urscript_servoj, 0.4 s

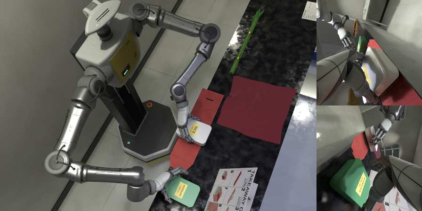R joints 25 90 -36 107 126 -32 -102, 605 -458 77, 64 0 -76, 4 100 3, 104, tips 7 -23 126, 25 125 127, 7 126 127, -11 126 123. L joints 74 26 -96 114 10 -54 34, 553 -151 48, 64 0 -77, -4 100 -3, 104, tips 9 9 133, 25 -118 131, 7 -112 136, -11 -114 131. Torso joints 904. Base. Camera 846 -624 1451, -34 33 -88, 88 45 -17
servoj([0.4305, 1.5690, -0.6317, 1.8630, 2.2019, -0.5603, -1.7823]) # right
rq_move(0) # right
set_thumb([0.007, -0.023, 0.126]) # right
set_index([0.025, 0.125, 0.127]) # right
set_middle([0.007, 0.126, 0.127]) # right
set_ring([-0.011, 0.126, 0.123]) # right
servoj([1.2984, 0.4574, -1.6769, 1.9879, 0.1686, -0.9487, 0.5932]) # left
rq_move(0) # left
set_thumb([0.009, 0.009, 0.133]) # left
set_index([0.025, -0.118, 0.131]) # left
set_middle([0.007, -0.112, 0.136]) # left
set_ring([-0.011, -0.114, 0.131]) # left
set_torso([0.904])
set_base([0.000, 0.000, 0.0000])

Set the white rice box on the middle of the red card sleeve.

servoj([0.4284, 1.5687, -0.6295, 1.8607, 2.2056, -0.5620, -1.7865]) # right
servoj([1.2881, 0.4550, -1.6782, 1.9799, 0.1566, -0.9408, 0.5918]) # left
rq_move(29) # left
set_thumb([0.003, -0.003, 0.134]) # left
set_index([0.025, -0.111, 0.133]) # left
set_middle([0.006, -0.103, 0.137]) # left
set_ring([-0.010, -0.107, 0.133]) # left
